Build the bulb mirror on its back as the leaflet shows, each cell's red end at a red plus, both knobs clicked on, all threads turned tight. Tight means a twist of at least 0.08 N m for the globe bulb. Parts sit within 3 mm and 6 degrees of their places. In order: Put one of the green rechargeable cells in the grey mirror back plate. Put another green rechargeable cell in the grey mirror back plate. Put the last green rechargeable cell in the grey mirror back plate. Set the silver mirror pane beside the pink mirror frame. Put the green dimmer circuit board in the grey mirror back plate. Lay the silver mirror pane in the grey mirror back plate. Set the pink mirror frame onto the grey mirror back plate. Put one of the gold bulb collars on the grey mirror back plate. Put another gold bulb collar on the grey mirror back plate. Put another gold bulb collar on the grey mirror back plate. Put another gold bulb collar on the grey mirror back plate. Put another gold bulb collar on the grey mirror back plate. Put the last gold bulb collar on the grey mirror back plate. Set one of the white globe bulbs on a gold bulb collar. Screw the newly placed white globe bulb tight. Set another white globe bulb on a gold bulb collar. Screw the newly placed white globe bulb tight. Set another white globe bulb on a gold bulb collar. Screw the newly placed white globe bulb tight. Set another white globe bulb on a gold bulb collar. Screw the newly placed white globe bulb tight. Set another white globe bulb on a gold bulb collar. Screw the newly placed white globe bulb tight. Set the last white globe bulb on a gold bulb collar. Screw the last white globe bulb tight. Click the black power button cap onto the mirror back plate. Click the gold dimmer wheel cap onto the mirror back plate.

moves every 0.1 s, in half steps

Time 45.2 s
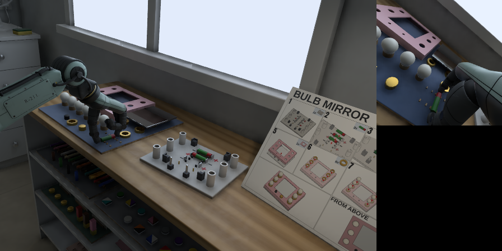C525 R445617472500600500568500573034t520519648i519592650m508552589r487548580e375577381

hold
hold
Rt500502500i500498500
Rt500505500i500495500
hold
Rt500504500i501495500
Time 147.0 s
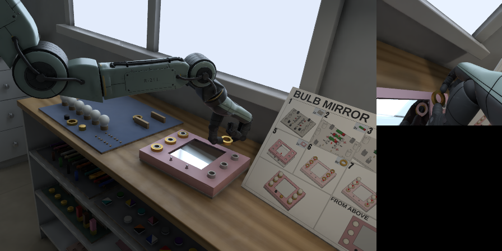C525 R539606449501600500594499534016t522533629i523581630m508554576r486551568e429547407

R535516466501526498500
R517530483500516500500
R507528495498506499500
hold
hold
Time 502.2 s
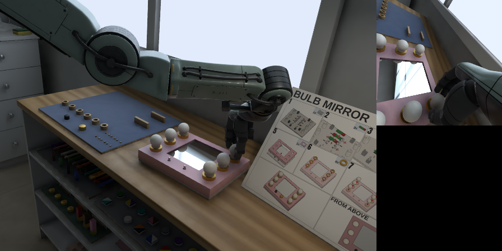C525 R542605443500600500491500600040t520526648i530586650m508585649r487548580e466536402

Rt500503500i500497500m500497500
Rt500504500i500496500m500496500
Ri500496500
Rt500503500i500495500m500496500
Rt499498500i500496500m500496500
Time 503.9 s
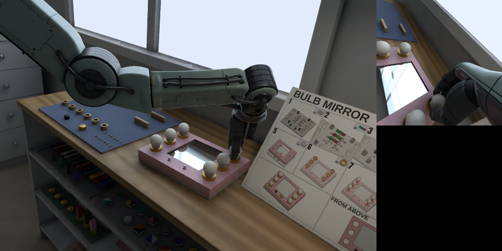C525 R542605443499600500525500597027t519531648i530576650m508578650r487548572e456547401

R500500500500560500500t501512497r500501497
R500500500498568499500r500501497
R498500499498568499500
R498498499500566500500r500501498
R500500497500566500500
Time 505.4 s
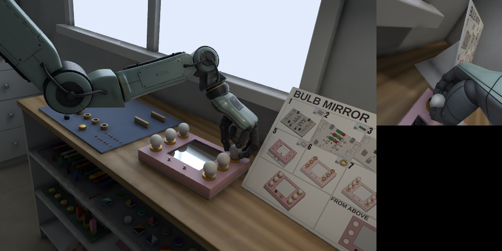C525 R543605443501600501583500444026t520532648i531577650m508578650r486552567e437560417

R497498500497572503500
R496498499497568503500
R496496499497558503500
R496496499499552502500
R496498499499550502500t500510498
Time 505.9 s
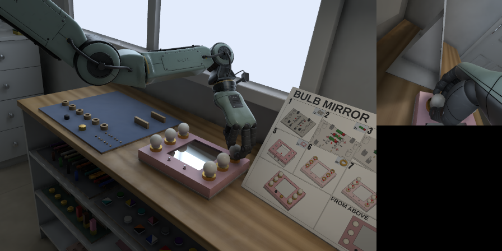C525 R543605442501600500538500408026t520532648i531576650m508578649r486552567e449546427

R496498499500538503500t500505499i500497499m500497499
Rt500500499i500501500m500501500
R496498502t500499500
Rm500501500
R497500500499500502500t500499500i500501500m500501500
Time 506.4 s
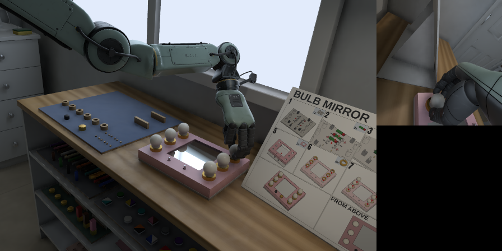C525 R542605442500600500527500404030t520530648i531579650m508580650r486552567e455538430

Rt500499500i500501500m500501500
Ri499500500m500500499
Rt500497500i499503500m500503500
Ri499507499m500505500r500498505
Ri500508499r501497508
Ri500504500r501497508
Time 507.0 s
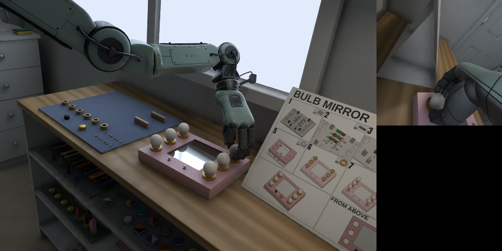C525 R542605443500600500527500404039t520527648i530586649m508585650r486550572e455538430

R500500500500486500500r500499506
R500500500500466500500i500499500r500499505
R498500499500454500500
R498498499500450500500
R500500500500442500500
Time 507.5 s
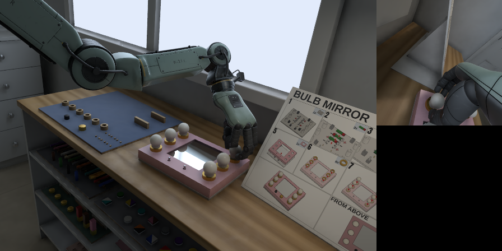C525 R542605443499600500556500417040t520527648i530586650m508585650r487548579e446550425

R500502500501432498500
R498502499501428498500
R498500499501430498500
R500500500503432500500
R500500500502434501500
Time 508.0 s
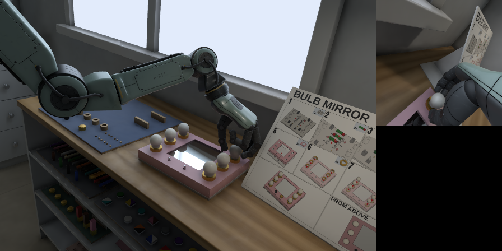C525 R542605443499600500595500470040t520527648i530586650m508585650r487548579e434562414

R501500498500436500500
R501502498503436500500
R500500500503438500500
R500500500503438500500
R500500500503436500500
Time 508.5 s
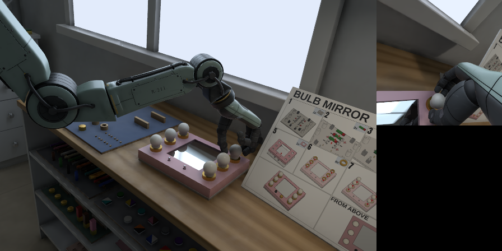C525 R542605443500600499595500531040t520527648i530586650m508585650r487548579e434564406

R501500498502438501500
R501500498503438503500
R502500501503436503500
R502500501502436501500
R500500500502434501500
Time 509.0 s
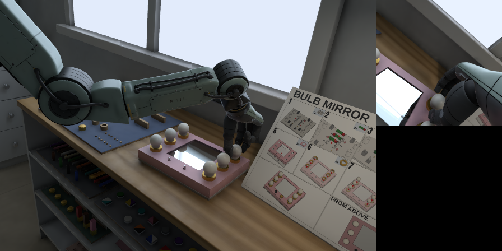C525 R542605443501600499559500581040t520527648i530586650m508585650r487548579e444558402

R500500500502430501500
R500498500502438501500
R501498498502450504500
R498498499500454503500
R500498500499456502500
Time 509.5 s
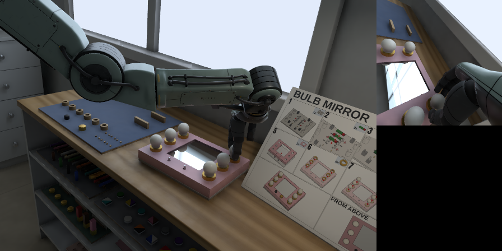C525 R542605442500600500507500600040t520527648i530586650m508585650r487548579e460543401

R499500502500466503500
R499498502502484501500
R500498500500496500500
hold
Rt499501500i500498500m500497500
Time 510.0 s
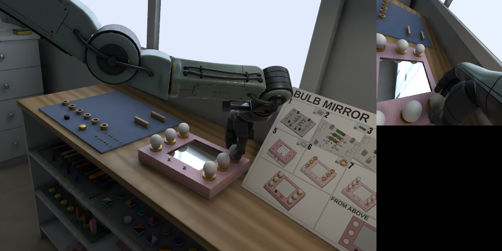C525 R542605443500600500491500600040t520527648i530586650m508585650r487548579e466535402

Rt499503500i500496500m500495500
hold
Rt500503500i500496500m500495500
Rt500503500i500496500m500495500
Rm500495500
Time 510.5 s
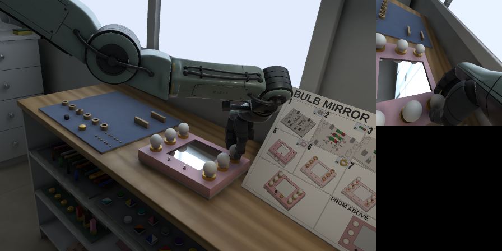C525 R542605443500600500491500600031t519530648i530580650m508579650r487548579e466535402

Rt500498501i500496501m499500500
Ri500496500
Ri500495500
Rt500502500i500499500m500499500
Rt501508499i500497499m500497499r500500499
Rt501513497i499494498m500494498r500500497
Rt501511497i499495498m500495498r500500496
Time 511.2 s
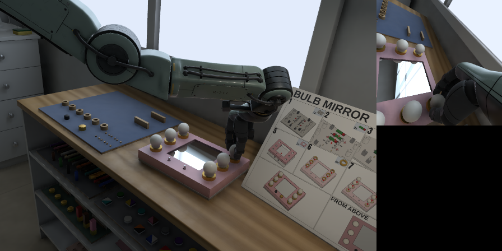C525 R542605443500600500491500600027t519531649i531576650m508578650r487548577e466535402

Rt501510498i499494499m500495499
R500498500500508500500r500500497
R500498500500526500500r500500497
R498500499500540500500m500495498r500500497
R498500499500544500500t501511498i499494498r500501497
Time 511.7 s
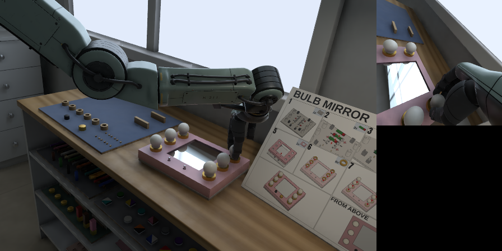C525 R542605443499600500513500599027t519531649i531576650m508578650r487548572e460543401

R498500499500546500500t501512498i499493498m500494498r500501497
R500500500498556499500t502513497m500493497r500501497
R500500500498566499500i499492497m500492497r500501497
R498500499500570500500r500501498
R498498499500566500500t501513497i499492498r500502499
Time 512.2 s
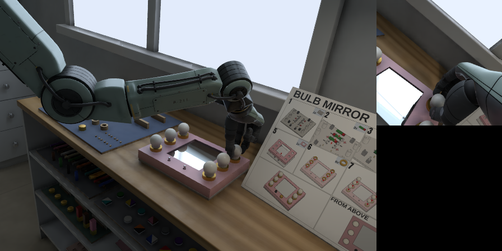C525 R542605443499600501566500575026t519532649i531576650m508578650r487550568e444558401

R497498500498564499500
R497498500498564499500
R498498499498562499500
R498498499498562499500
R497498500497564500500
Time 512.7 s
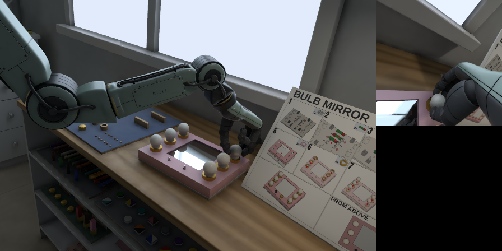C525 R543605443500600501597500523026t519532649i531576650m508578650r487551568e434564406

R497498500497564500500
R497498500499562502500
R497498500499564502500
R497498500497566500500
R497498500497568500500
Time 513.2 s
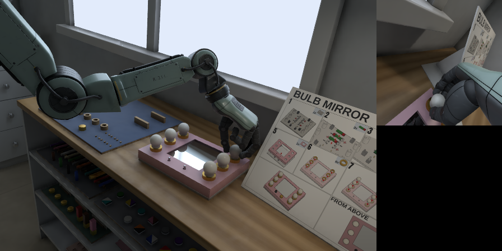C525 R543605443500600501592500461026t519532649i531576650m508578650r487551568e434562414

R497498500499570502500
R497498500497572503500
R497498500497570503500
R497498500499562502500
R496496502499554502500
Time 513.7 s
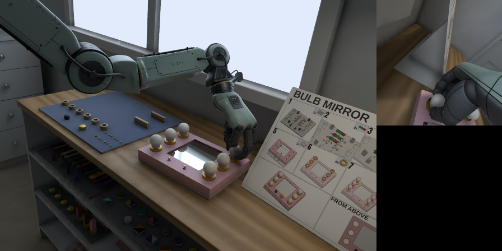C525 R543605442501600501550501414026t520532649i531576650m508578650r487551568e446550425

R496498502497552503500
R497498500497544503500t501508498i499494498m500495498
R496498502499524502500t500502500i500499500m500499500
Rt500499500i500501500m500501500
hold
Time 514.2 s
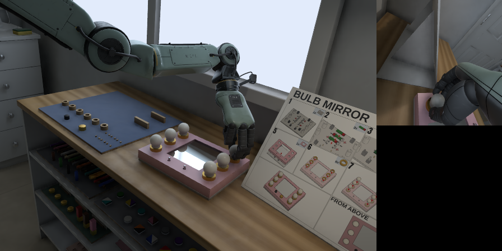C525 R543605442501600500526500403029t520530649i532578651m508579650r487551568e455538430

R497500500t500499500i500501500m500501500
hold
Rt500496500i499503500m500504500
Ri499507499r500498504
Rt500498500i499507499r500497507
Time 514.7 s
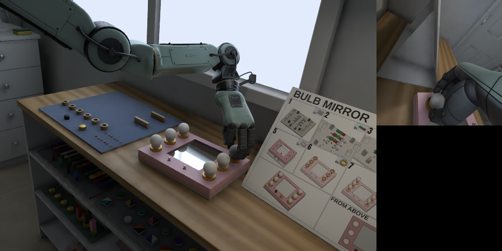C525 R542605442500600500527500404037t520527649i531583650m508583650r487550570e455538430

Rt500501500i499503500r500497508
Rt500499500i500502500m500502500r500499507
Rt500499500
hold
R500500500502492501500i500499500r500500501
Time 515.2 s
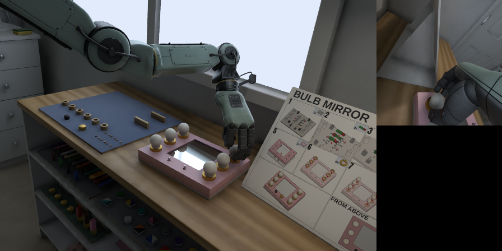C525 R542605443500600500528500404040t520527649i531586650m508585650r487548579e455538430

R500500500502472501500i500499500r500500501
R500500500500458500500
R498500499498452499500
R500500500500446500500
R500500500501436498500
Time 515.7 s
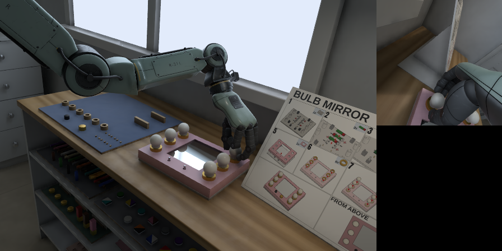C525 R542605443499600500567501426040t520526649i531585650m508585650r487548579e444551424

R500500500501430498500
R498500499501430498500
R498500499501432498500
R498502499500434500500
R500502500502434501500
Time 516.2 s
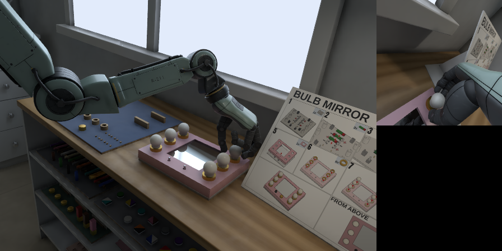C525 R542605443499600499599501483040t520526649i531585650m508585650r487548579e434562413

R503500500503436500500
R501500498503438500500
R500500500503438500500
R500502500503438500500
R500502500502440501500
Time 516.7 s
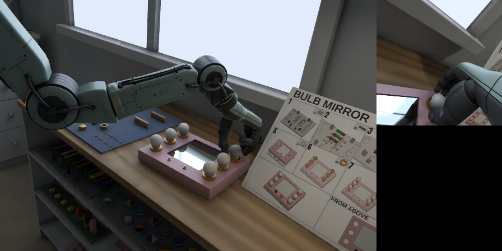C525 R542605443500600499590500543040t520526649i531585650m508585650r487548579e434564405

R500500500502440501500
R500498500502438501500
R500500500503436503500
R501500498503434503500
R501500498502432501500
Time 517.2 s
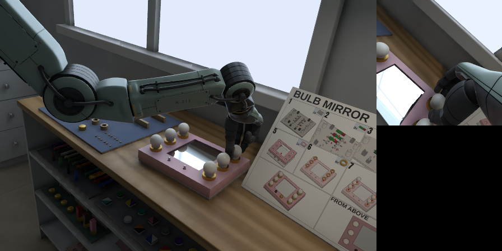C525 R542605442501600500548500588040t520526649i531585650m508585650r487548579e445557401

R500500500500434503500
R500498500500442503500
R500498500502452501500
R499498502502456501500
R500498500500458503500
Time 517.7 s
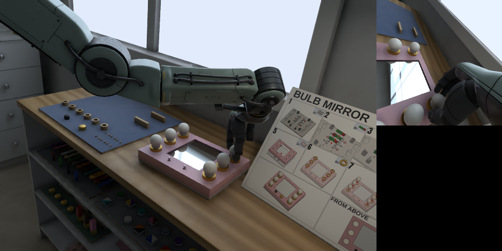C525 R542606443500600500499500600040t520526649i531585650m508585650r487548579e461542401

R500498500499474502500
R500498500500492500500
hold
Rt500502500i500499500m500498500
Rt500506500i500495500m500494500
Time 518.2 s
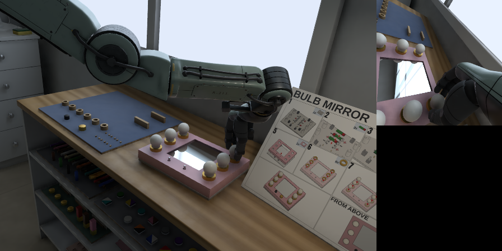C525 R542605442500600500491500600038t520527649i531585650m508584650r487548579e466535402

hold
Rt500505500i500495500m500494500
Rt499500500i500495500m500494500
R499500502i500495500m500499499
Ri500495500m500499499
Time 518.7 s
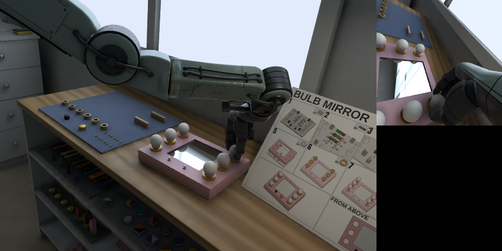C525 R542605443500600500491500600029t519529649i531577650m508578650r487548579e466535402

Rt500503499i500499500m500497499
Rt501509498i499498499m500494499r500500499
Rt501514497i499496498m500492498r500500496
R500500500500502500500t501516496i499493498m499491497
R500500500500518500500r500500496
R500498500500534500500r500500497
R500498500500542500500m500492497r500500497
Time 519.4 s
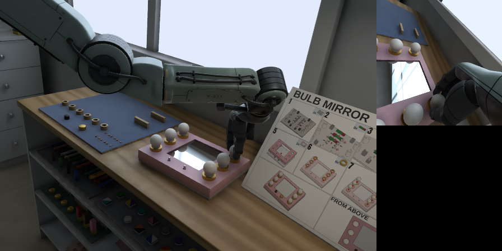C525 R542605443500600500505500600026t520532648i531576650m508577650r487548574e461542401

R500498500500544500500r500501497
R500498500500552500500
R498498499500562500500r500501497
R498498499498568499500
R498498499498568499500r500501497
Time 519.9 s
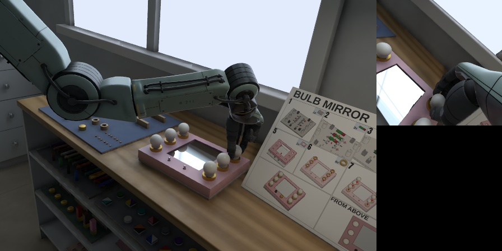C525 R542606443499600500556500583026t519532648i531576650m508577650r487550570e445557401

R498498499498564499500
R498498499500562500500
R498498499500562500500r500502499
R498498499497562500500
R497498500497562500500
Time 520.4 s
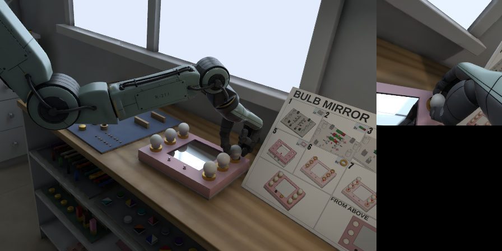C525 R542606443499600501594500535026t519532648i531576650m508578650r487552567e434564405

R497498500497562500500
R497498500497562500500
R498498499497562500500
R498498499499564502500
R497498500499568502500
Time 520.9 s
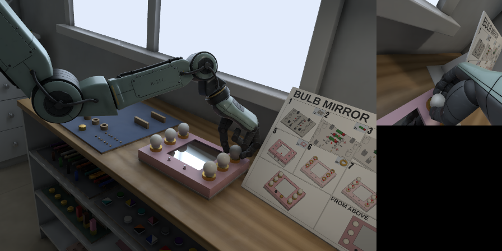C525 R543606443500600501597500475026t520532648i531577650m508578650r487552567e434563412

R497498500496568502500
R497498500497570503500
R497498500497572503500
R497496500497568503500
R497496500499558502500
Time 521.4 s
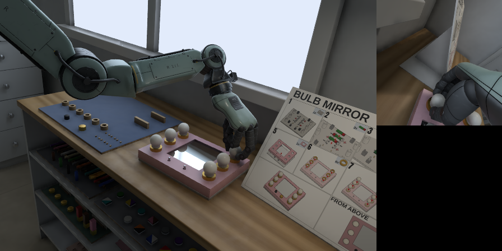C525 R543606443501600501560500420026t520532648i531577650m508578650r487552567e444551424

R496496499499552502500
R497496500499550504500
R497498500499536504500t500507499i499496499m500495499
R497498500499516502500t499500500i500499500m500499500
Ri500501500m500501500
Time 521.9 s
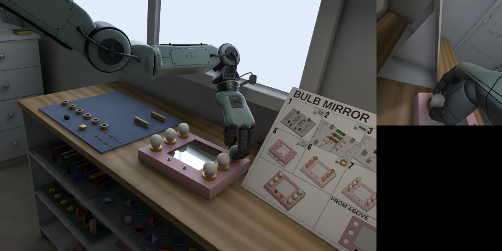C525 R543606442500600500527500404027t520531649i531577650m508578651r487552567e455538430

Rt500500499i500501500
Rt500499500i500501500m500501500
R497500500t500499500i500501500
Rt500496500i500504499m500504499
Rt500499499i499502499m500502499
Rt500496500i499506500m500505500r500499502
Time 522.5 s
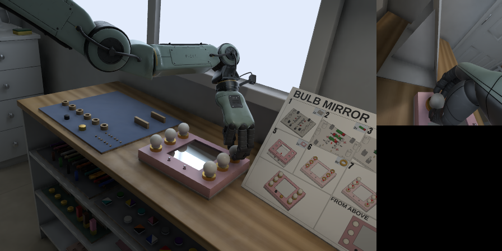C525 R542606443500600500527500404035t520528648i531581650m508582650r487552567e455538430

Rm500504500r500497507
Rt500499501r500497508
R500500500500496500500i500501500r500498508
R500500500500478500500t500501500r500499505
R500500500500460500500r500500504
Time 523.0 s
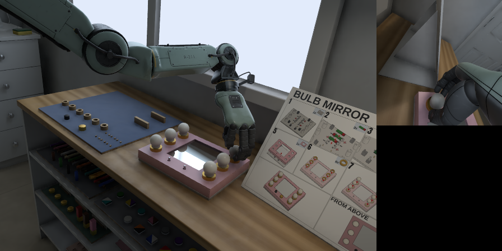C525 R542606443500600500534500406040t520526649i531586650m508586650r487549577e453541429

R498498499500452500500r500500502
R498498499500448500500
R500502500501438498500
R500502500501430498500
R498500499500430500500
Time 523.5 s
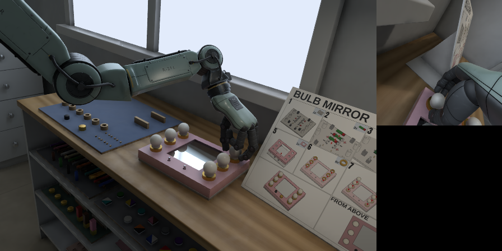C525 R542606443499600500579500439040t520527649i531586650m508586650r487549579e439557420

R500500500501432498500
R501500498503432500500
R501500498503434500500
R500500500503436500500
R500502500502436501500
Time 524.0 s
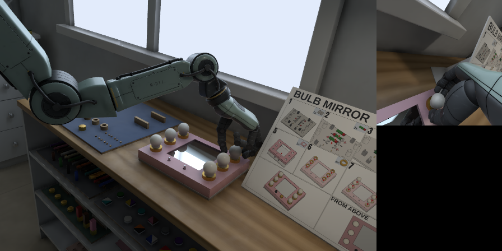C525 R542606443500600499600500500040t520527649i531586650m508586650r487549579e433564409

R500500500503438500500
R500500500503440500500
R501502498502440501500
R501500498502438501500
R500500500502438501500
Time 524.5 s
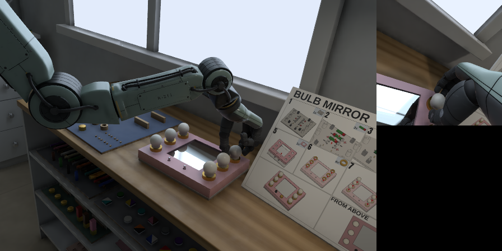C525 R542606442500600499582500557040t520527649i531586650m508586650r487549579e437562403

R500500500502438501500
R502500501503434503500
R500500500503430503500
R501498498502432501500
R500498500502442501500
